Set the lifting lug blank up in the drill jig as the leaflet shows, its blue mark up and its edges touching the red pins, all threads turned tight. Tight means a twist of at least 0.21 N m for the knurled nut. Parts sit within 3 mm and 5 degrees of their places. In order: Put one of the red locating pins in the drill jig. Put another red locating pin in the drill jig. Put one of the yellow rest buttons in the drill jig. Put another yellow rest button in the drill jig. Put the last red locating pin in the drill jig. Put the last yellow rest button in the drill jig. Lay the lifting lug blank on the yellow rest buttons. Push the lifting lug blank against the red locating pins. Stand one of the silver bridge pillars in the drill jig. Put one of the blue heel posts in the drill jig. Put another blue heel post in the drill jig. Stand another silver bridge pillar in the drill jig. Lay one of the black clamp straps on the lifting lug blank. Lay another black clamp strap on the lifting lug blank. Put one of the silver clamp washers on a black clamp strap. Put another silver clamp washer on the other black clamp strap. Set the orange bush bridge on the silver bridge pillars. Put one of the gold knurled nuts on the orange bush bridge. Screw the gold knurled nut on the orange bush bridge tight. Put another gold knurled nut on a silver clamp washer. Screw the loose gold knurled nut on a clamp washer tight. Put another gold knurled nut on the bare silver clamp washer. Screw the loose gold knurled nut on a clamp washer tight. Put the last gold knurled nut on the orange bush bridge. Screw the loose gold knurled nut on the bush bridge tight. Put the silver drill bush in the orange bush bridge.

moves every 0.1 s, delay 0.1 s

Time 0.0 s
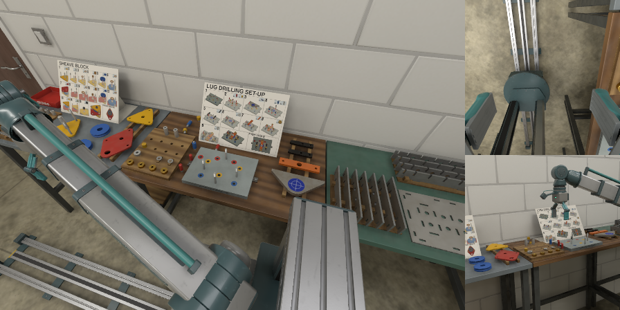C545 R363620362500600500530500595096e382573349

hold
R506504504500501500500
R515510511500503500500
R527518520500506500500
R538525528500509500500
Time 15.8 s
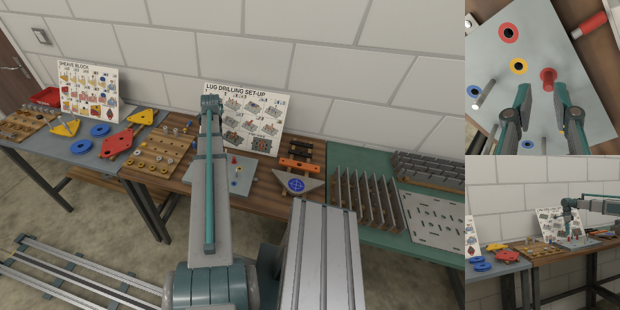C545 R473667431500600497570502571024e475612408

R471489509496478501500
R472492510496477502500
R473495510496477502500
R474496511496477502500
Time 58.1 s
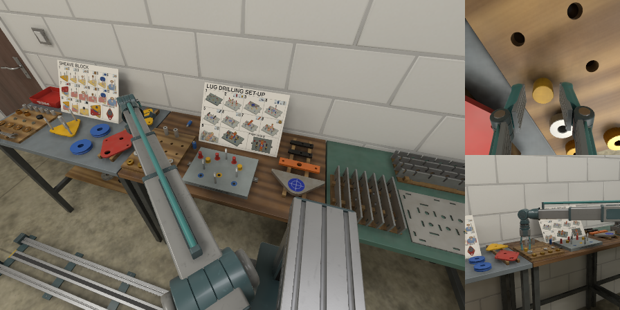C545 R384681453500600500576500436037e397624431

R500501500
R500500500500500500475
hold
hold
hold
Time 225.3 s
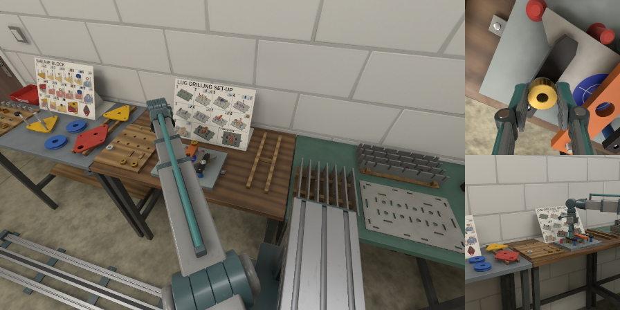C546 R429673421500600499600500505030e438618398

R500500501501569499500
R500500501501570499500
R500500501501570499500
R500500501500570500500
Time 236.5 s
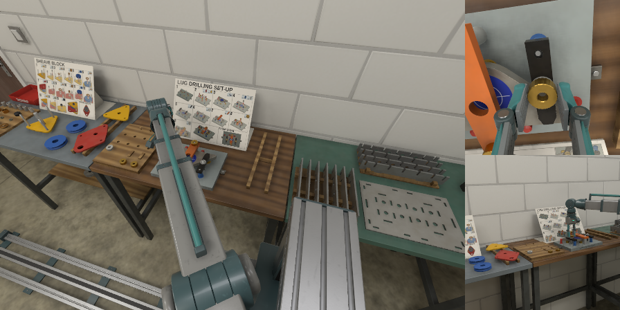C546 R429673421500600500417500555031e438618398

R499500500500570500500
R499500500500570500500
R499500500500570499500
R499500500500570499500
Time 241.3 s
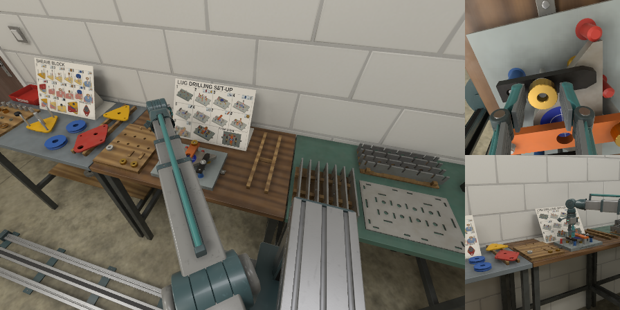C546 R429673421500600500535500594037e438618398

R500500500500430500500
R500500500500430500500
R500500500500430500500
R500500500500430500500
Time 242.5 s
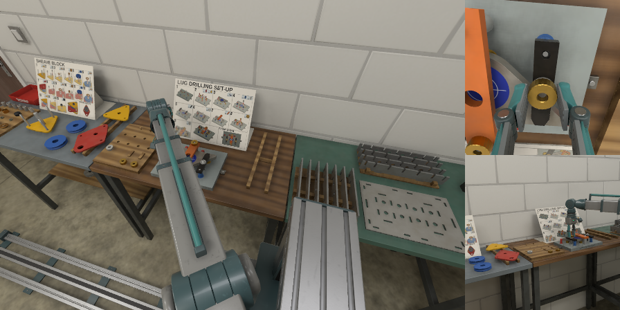C546 R429673421500600500404501527031e438618398

R500500500501570500500
R500500500500570500490
R500500500500570500500
R500500500500569500500
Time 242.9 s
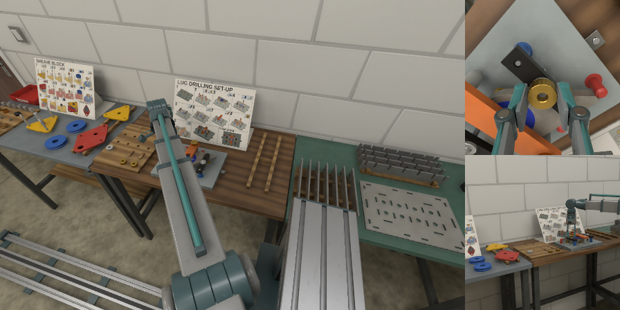C546 R429673421500600500465500594031e438618398

R500500500500569500500
R500500500500570500500
R500500500500570500500
R500500500500570499500
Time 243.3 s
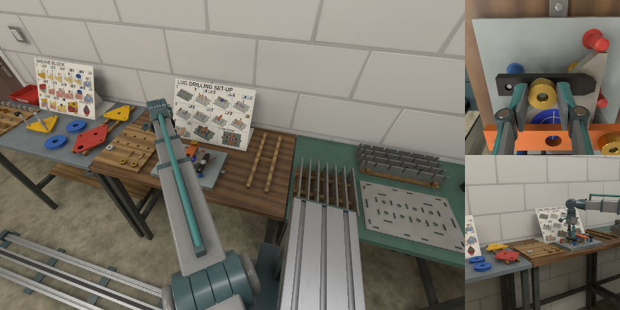C546 R429673421500600500536500593031e438618398

R500500500500570499500
R500500500500570499500
R500500500501570500500
R500500500501569500500
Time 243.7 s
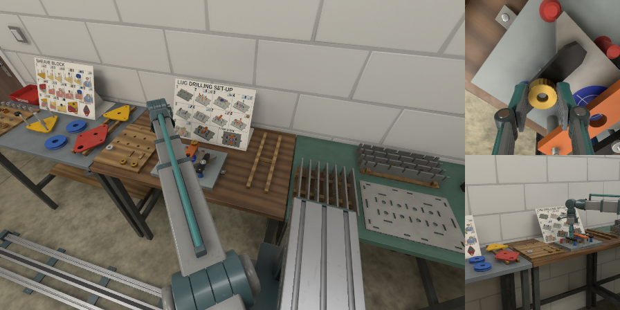C546 R429674421500600499594500535031e438618398

R500500500501569500500
R500500500500570500500
R500500500500570500500
R500500500500570500500
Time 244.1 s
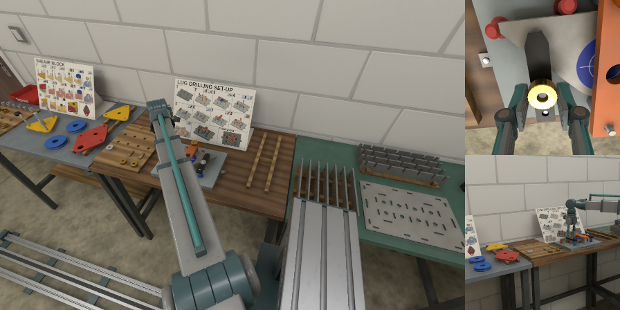C546 R429674421500600500589500455031e438618398

R500500500500570500500
R500500500500570500500
R500500500500570500500
R500500500500569500500
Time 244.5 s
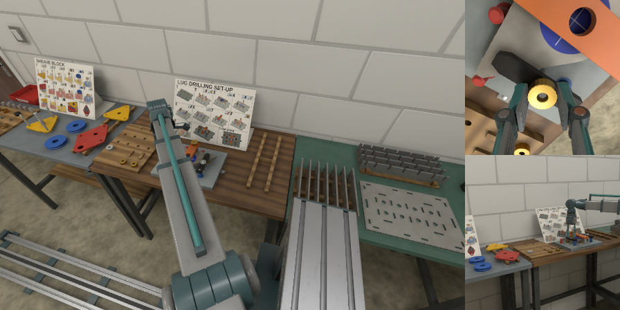C546 R429674421500600500526500403031e438618398

R500500500500569499500
R500500500500570499500
R500500500500566499500
R500500500501547500500
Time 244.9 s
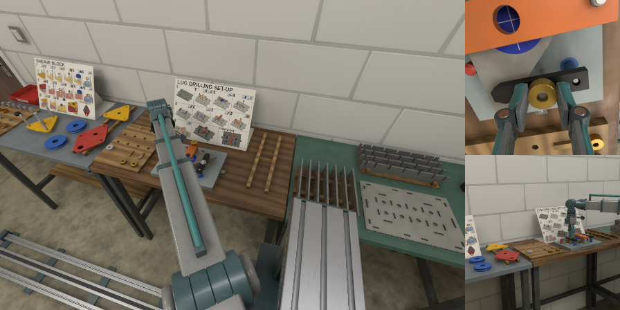C546 R429674421500600499446500416031e438618398

hold
hold
hold
hold
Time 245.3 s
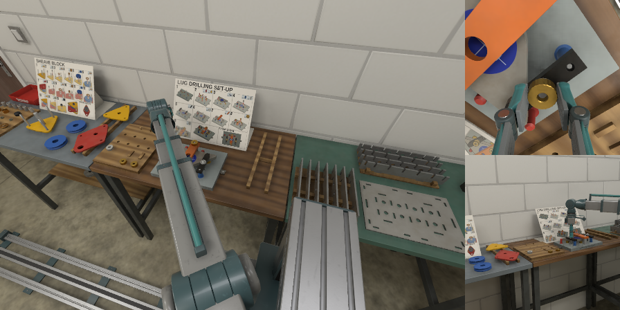C546 R429674421500600500417500445031e438618398

R500500500500478500510
R500500500500455500506
R500500500500439500500
R500500500500434500500
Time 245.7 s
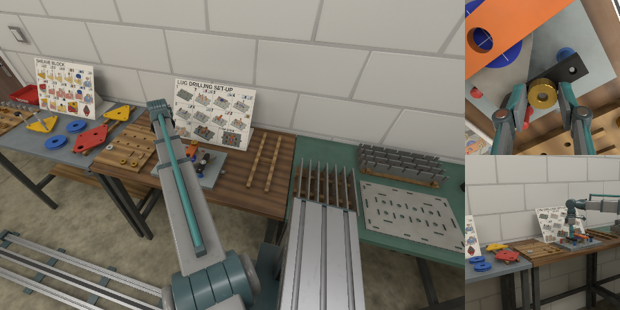C546 R429674421500600500438500422041e438618398

R500500500500433500500
R500500500500432500500
R500500500500432500500
R500500500499432500500
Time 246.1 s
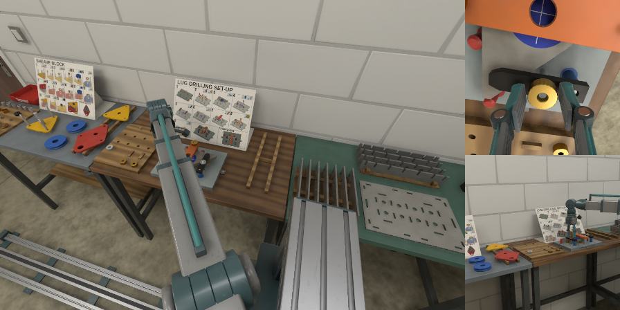C546 R429674421500600500503500400037e438618398

R500500500499432500500
R500500500500433500500
R500500500500433500500
R500500500500433500500
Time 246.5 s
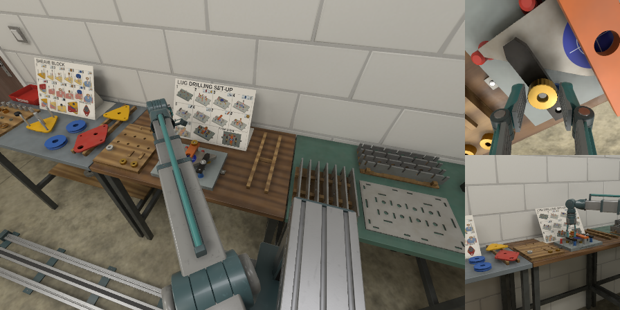C546 R429674421500600500575500434037e438618398

R500500500500432500500
R500500500500432500500
R500500500500432500500
R500500500499432500500
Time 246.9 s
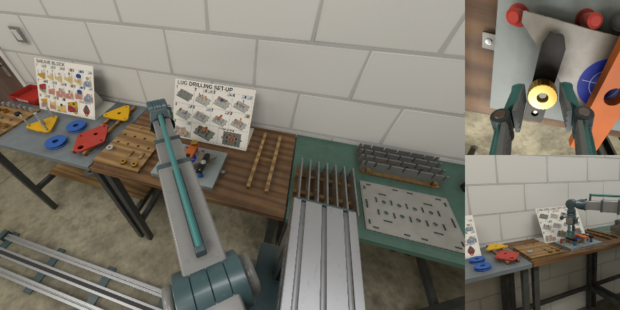C546 R429674421500600500598500519037e438618398

R500500500499433500500
R500500500500433500500
R500500500500433500500
R500500500500432500500
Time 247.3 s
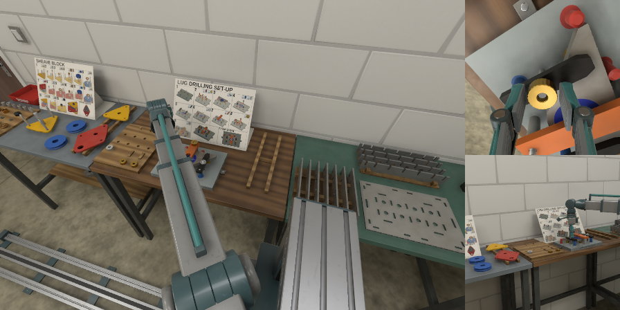C546 R429674421500600500563500578037e438618398

R500500500500432500500
R500500500500432500500
R500500500500432500500
R500500500500432500500
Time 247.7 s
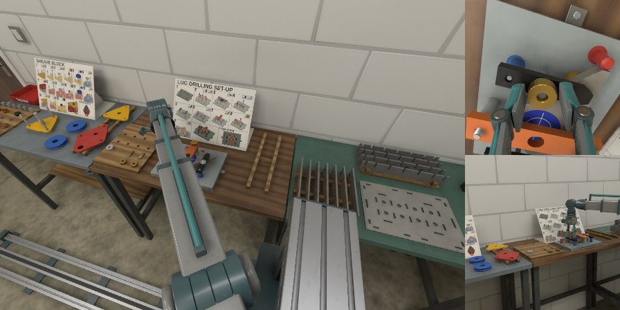C546 R429674421500600500486500599037e438618398

R499500500499433500500
R500500500499440500483
R500500500500478500500
R500500500500520500500
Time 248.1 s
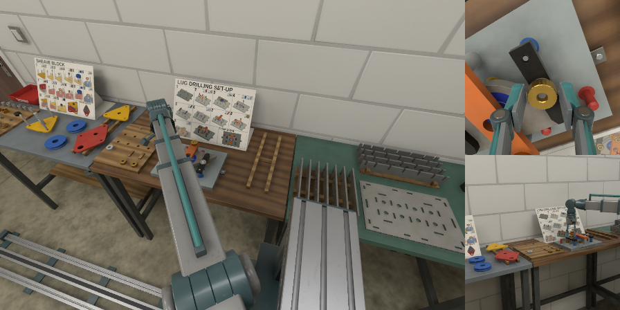C546 R429674421501600500420501560037e438618398

R500500500501552500500
R500500500500564500500
R500500500500567500500
R500500500500568500500
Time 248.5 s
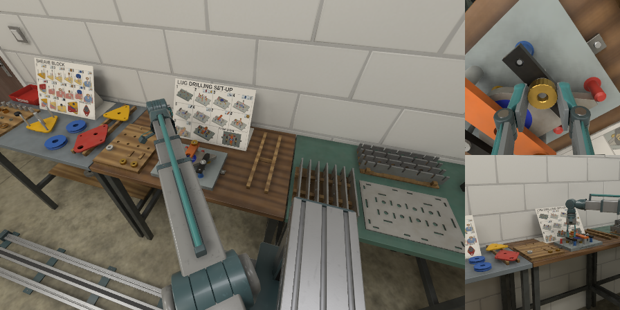C546 R429674421500600500449500586031e438618398

R500500500500568500500
R499500500500566500500
R499500500500557500500
R499500500500548499500
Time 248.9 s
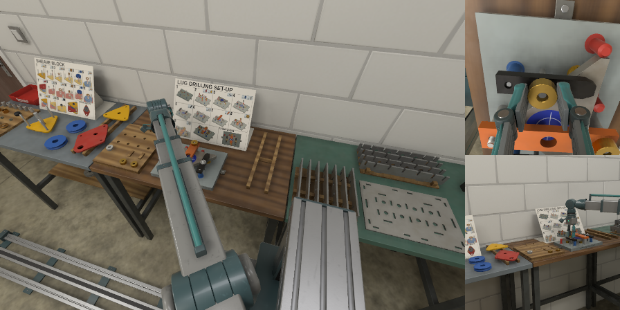C546 R429674421500600500527500596031e438618398

R500500500500540499500
R500500500501538500500
R500500500501537500500
R500500500501536500500
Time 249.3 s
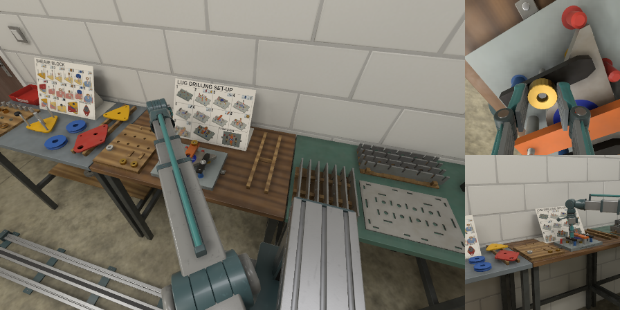C546 R429674421500600500576500565031e438618398

R500500500500528500500
R500500500500520500500
R500500499500515500500
R500500499500514500500
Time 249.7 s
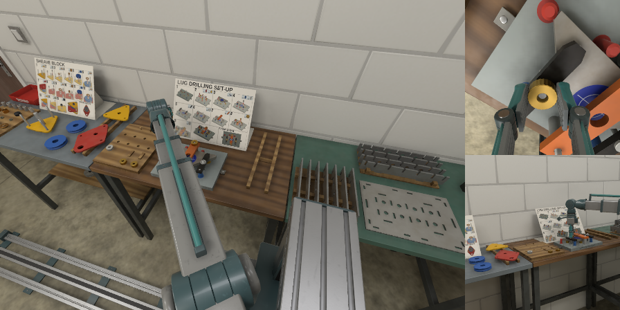C546 R429674421500600500592500540030e438618398

R500500499500513500500
R500500499500513500500
R500500500500497500500
hold
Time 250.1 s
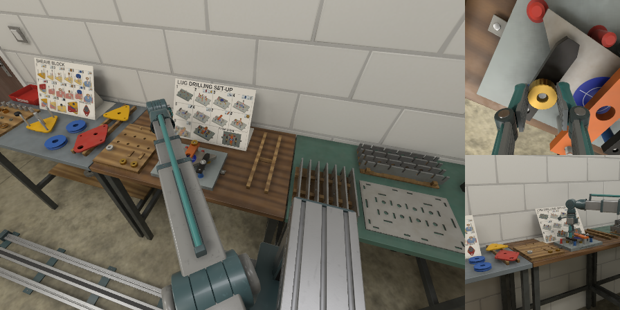C546 R429674421500600500597500526030e438618398

hold
hold
hold
R500500500500521500500
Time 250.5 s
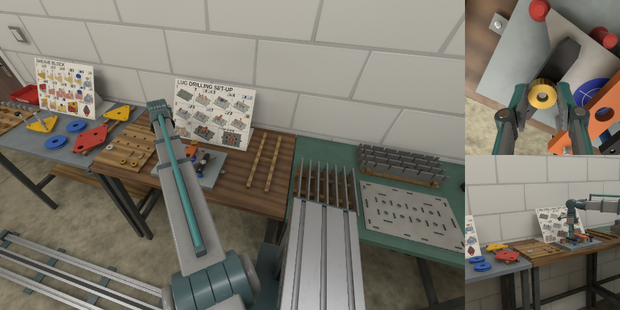C546 R429674421500600500595500531030e438618398

R500500500500540500500
R500500500500540500500
R500500500500524500500
hold
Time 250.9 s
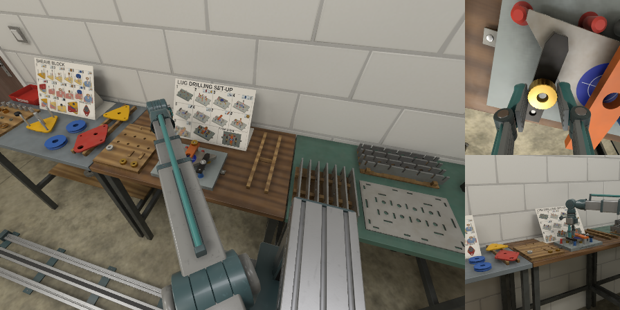C546 R429674421500600500600500499032e438618398

hold
hold
R500500500500505500500
R500500500500508500500
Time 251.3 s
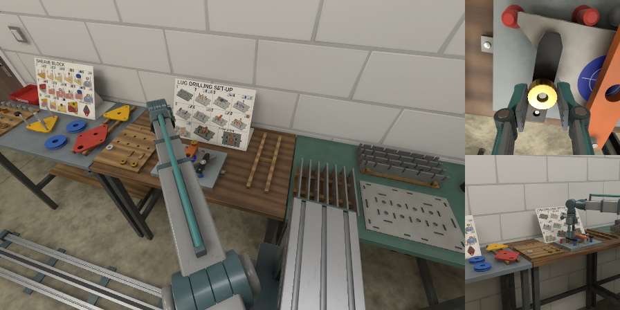C546 R429674421500600500600500492031e438618398

hold
R500500500500504500500
hold
hold
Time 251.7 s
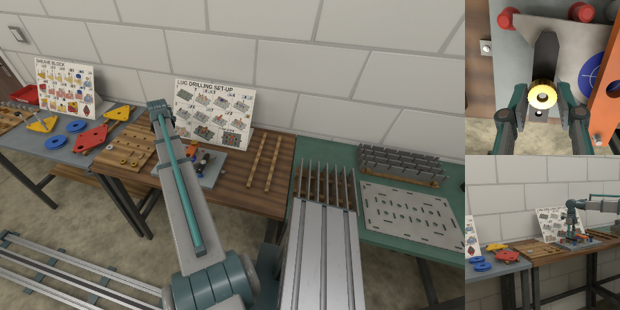C546 R429674421500600500599500485031e438618398

hold
R500500500500522500500
R500500500500540500500
R500500500500538500500
R500500500501522500500
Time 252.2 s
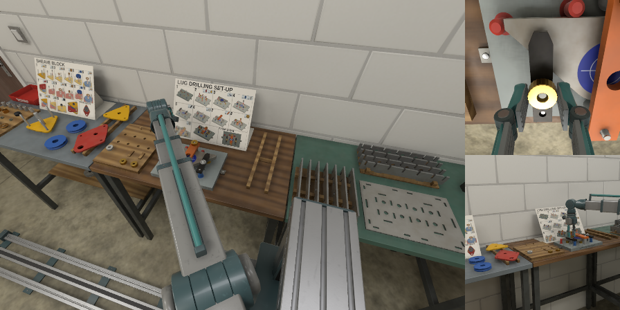C546 R429674421500600500594500465031e438618398

hold
hold
hold
R500500500500501500510
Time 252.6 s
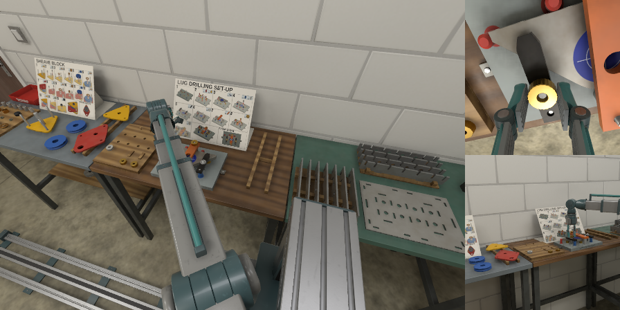C546 R429674421500600501586500448031e438618398

R500500500500501500509
hold
hold
hold
hold
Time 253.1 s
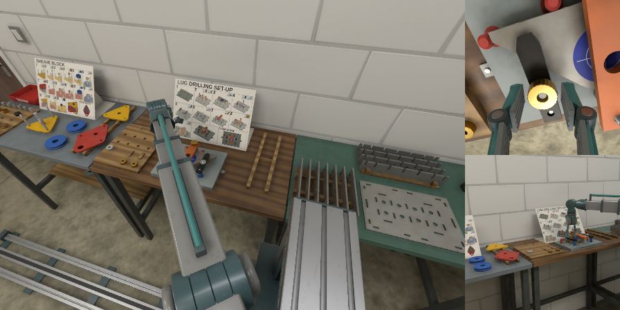C546 R429674421500600501585500448040e438618398

R499498500
R498489500500499500500
R493480500500498500500
R475478500499495500500
R455483500500493500500
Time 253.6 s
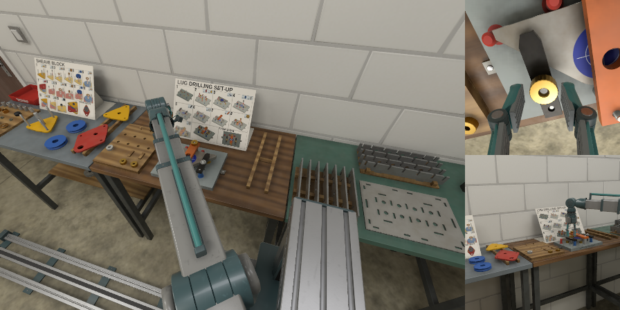C546 R428671421500600501586500448040e437616398

R440494500500490500500
R433504500500488500506
R431510500500487500500
R430513500499486501500
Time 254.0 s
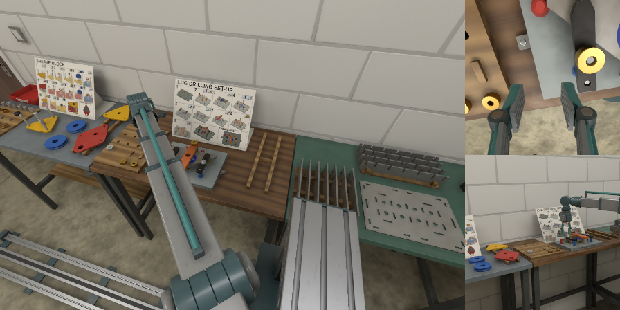C546 R410667421501600501591500458040e422613399

R430514500499486501500
R431516500500486501500
R436520500500488501500
R444523500500490501500
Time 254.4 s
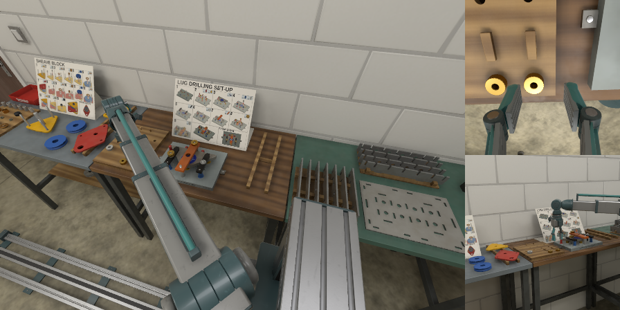C546 R386672421500600500596500474046e400617401

R461523500500493500500
R477521500500495500500
R490514499
hold
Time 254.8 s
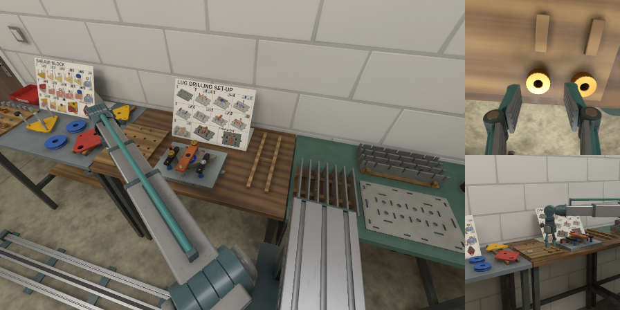C546 R370681421501600500599499484046e385625402

hold
hold
R501508500
R501515500
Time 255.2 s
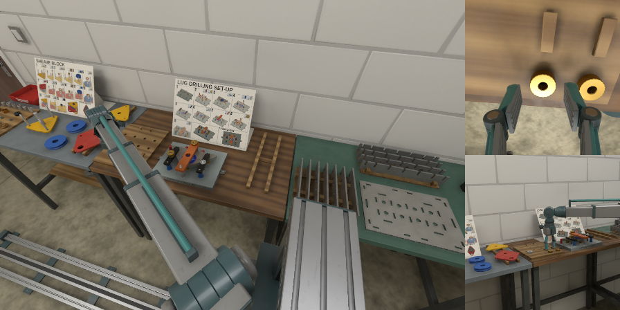C546 R369681421500600500599500484046e385625402

R501517500500501501500
R500514500
R500508500
hold
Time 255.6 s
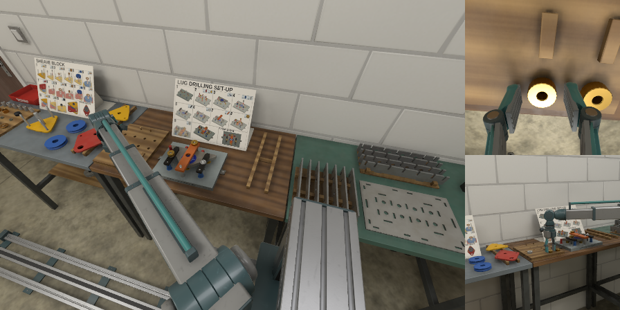C546 R370687421499600500599501483046e386630402

hold
R500500500500500500475
hold
hold
hold
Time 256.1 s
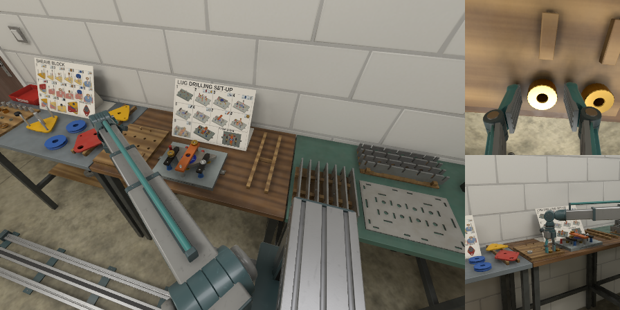C546 R370687421499600500599501483046e386630402

hold
hold
hold
hold
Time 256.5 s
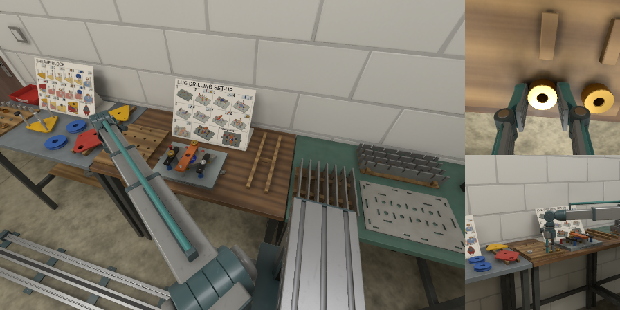C546 R370687421499600500599501483031e386630402

R505491497500498500500
R513483494500497500500
R529477487500494500500
R542478482500491500500
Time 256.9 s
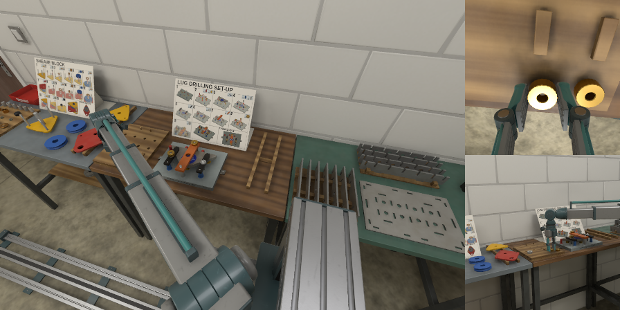C546 R372684420499600500599501486031e387628401

R553481478500489500500
R557483479500488500500
R560484480500487500500
R561485483500485499500
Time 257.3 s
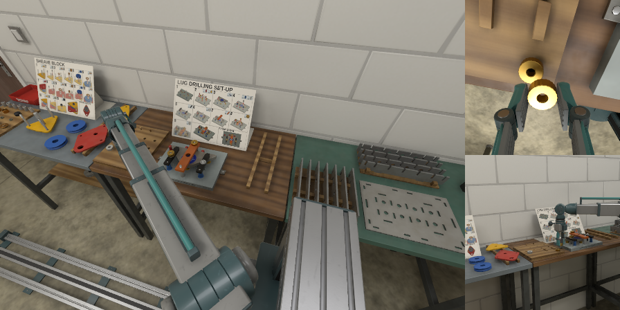C546 R390677413499600500600501499031e403622393

R561486485500484499500
R561486488500484499500
R562486490500484500500
R562485492500484500500
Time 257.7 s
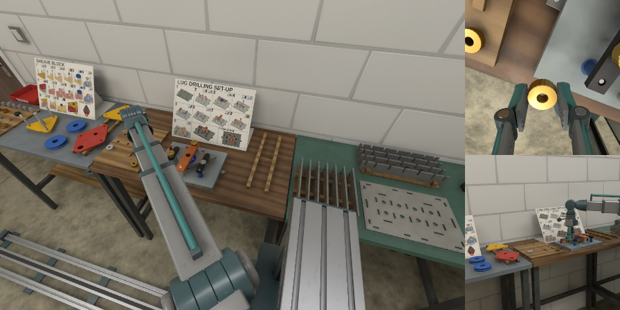C546 R411672408499600500598501518031e422618387

R563485495500484500500
R563485497500484499500
R563487500500485499500
R563488503500485499500
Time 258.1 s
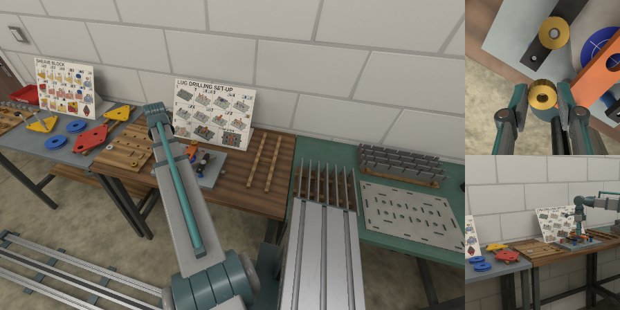C546 R433667406499600500593501536031e441613383

R563490506500486500500
R562495507500487500500
R556504508500489499500
R548512508500491499500
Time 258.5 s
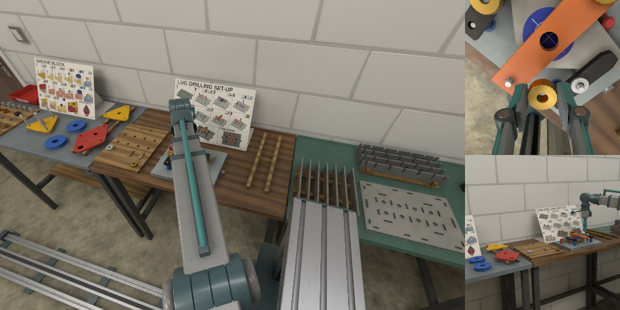C546 R458665408498600499585502553031e464611384

R532517507500494499500
R518518504500496500500
R506512502
hold
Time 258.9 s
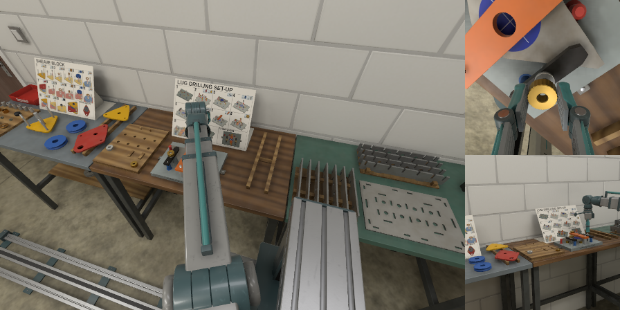C546 R466670409499600499582502558031e470615385

hold
R500500500
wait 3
R501501500500500499500
R501504500
R500506500
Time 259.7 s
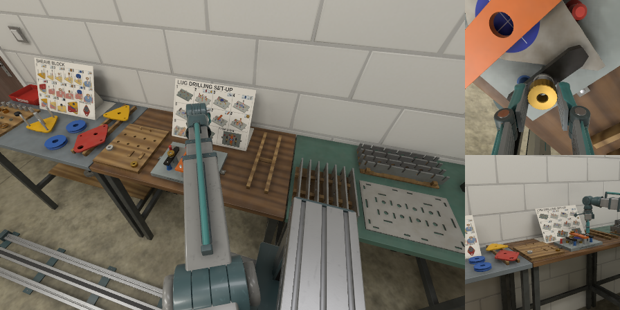C546 R466671410499600499582501558031e471616385

R500506500
hold
hold
R500501500500521500500
